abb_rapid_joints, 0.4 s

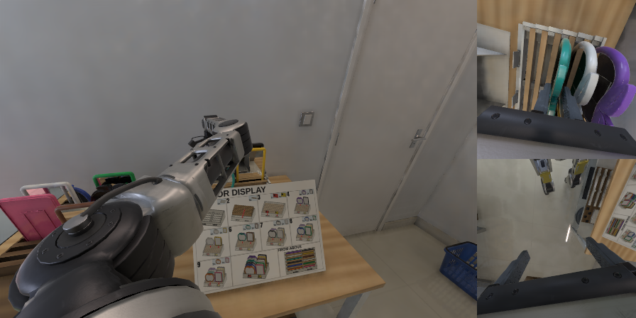R joints 127 37 -90 113 -54 98 -102, 323 -110 404, 0 0 -100, 0 100 0, 110. L joints 98 30 98 50 77 85 77, 371 667 214, 0 0 -100, 41 91 0, 24. Torso joints 476. Base. Head 55 25. Camera 93 75 562, 52 74 -42, 82 -57 0
T_ROB_R: MoveAbsJ [126.8,36.8,-90.1,112.5,-54.1,98.3,-101.5], vmax, fine, tool0;
T_ROB_R: g_MoveTo 110.0;
T_ROB_L: MoveAbsJ [98.0,30.2,98.1,49.5,77.0,85.3,77.3], vmax, fine, tool0;
T_ROB_L: g_MoveTo 23.5;
Set_torso [475.9];
Set_base [0.0,0.0,0.0];
Set_head [55.1,25.0];

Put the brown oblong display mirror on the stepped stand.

T_ROB_R: MoveAbsJ [126.8,36.9,-90.1,112.6,-54.1,98.3,-101.5], vmax, fine, tool0;
T_ROB_L: MoveAbsJ [99.2,30.1,97.1,49.6,76.4,86.3,77.5], vmax, fine, tool0;
T_ROB_L: g_MoveTo 30.0;
Set_base [-0.2,0.0,0.0];
